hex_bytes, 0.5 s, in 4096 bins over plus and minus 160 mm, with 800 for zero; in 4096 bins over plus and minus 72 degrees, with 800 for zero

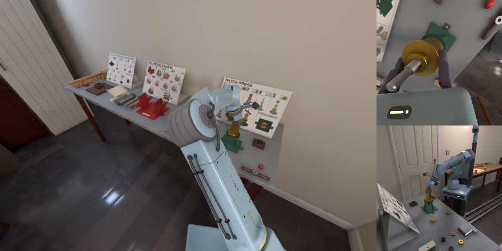R 262 451 539, 46 89 9, 19 0 -98, 58. Base. Camera 641, 0 65 76, 100 0 0

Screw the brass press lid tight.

7727C47B86B880AA73535800800800
